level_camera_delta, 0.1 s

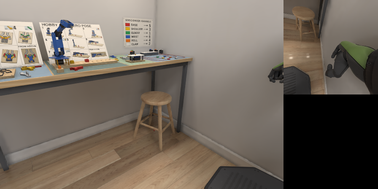R 732 244 779, -12 97 -23, -6 22 97, 15, tips 17 26 106, 17 68 108, 7 43 74, -10 40 66. Base. Camera 990, 0 37 93, 100 0 0

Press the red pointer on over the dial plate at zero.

R499501502500500500501t500500500i500500500m500500500r500500500 B500500500
